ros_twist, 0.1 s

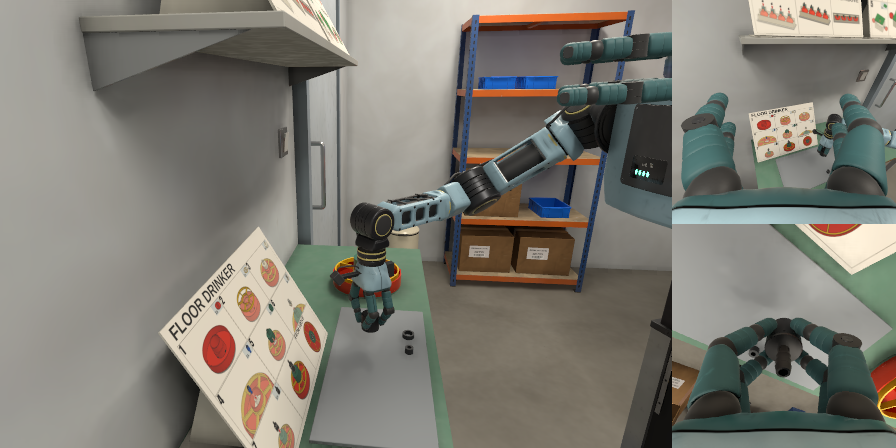R 556 -234 79, 0 0 -100, 21 -98 0, 13, tips 19 -14 130, 19 14 130, -19 14 130, -19 -15 130. L 477 152 567, 76 -65 -7, -65 -76 1, 112, tips 19 66 131, 19 -66 131, -19 -66 131, -19 66 131. Base. Camera 814 531 560, -22 -92 -31, -97 24 -1

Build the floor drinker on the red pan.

right_twist: {linear: {x: -0.017, y: -0.040, z: 0.014}, angular: {x: 0.02, y: -0.16, z: 0.09}}
right_gripper: {position: 0.000}
right_thumb: {thumb_x: 0.000, thumb_y: 0.000, thumb_z: 0.000}
right_index: {index_x: 0.000, index_y: 0.000, index_z: 0.000}
right_middle: {middle_x: 0.000, middle_y: 0.000, middle_z: 0.000}
right_ring: {ring_x: 0.000, ring_y: 0.000, ring_z: 0.000}
left_twist: {linear: {x: 0.000, y: 0.000, z: 0.000}, angular: {x: 0.00, y: 0.00, z: 0.00}}
left_gripper: {position: 0.112}
left_thumb: {thumb_x: 0.000, thumb_y: 0.000, thumb_z: 0.000}
left_index: {index_x: 0.000, index_y: 0.000, index_z: 0.000}
left_middle: {middle_x: 0.000, middle_y: 0.000, middle_z: 0.000}
left_ring: {ring_x: 0.000, ring_y: 0.000, ring_z: 0.000}
cmd_vel: {linear: {x: 0.000, y: 0.000}, angular: {z: 0.00}}
